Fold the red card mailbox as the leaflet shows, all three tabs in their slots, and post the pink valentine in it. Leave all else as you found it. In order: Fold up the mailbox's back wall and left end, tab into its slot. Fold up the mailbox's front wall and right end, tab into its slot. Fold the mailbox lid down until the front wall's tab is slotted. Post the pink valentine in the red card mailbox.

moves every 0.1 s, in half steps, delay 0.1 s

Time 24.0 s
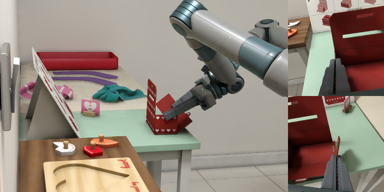C514 R533619692424564486497518598002e635549763 L523617650413547484482499598002e538527616

R493496486535470483500e453406460
R488496488529476471500e442390446
R484496489523484463500e436398438
R480496493518490457500e431412431
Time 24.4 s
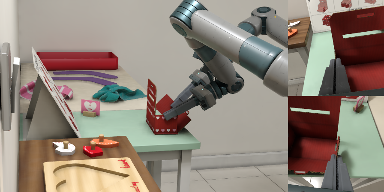C514 R531618690436575488483502599002e627533756 L523617650413547484481499598002e538527617

R478498495514496452500e428444437
R476500495512500450500e424462439
R476500495512500450500
R478502493512500450500
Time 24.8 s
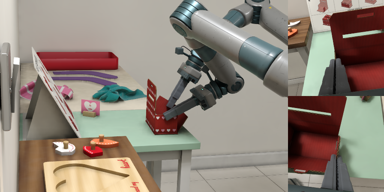C514 R527618689459591492481500598002e615524745 L523617650414548484481499598002e538527617

R480504493510500454500
R486504493507500466500
hold
hold
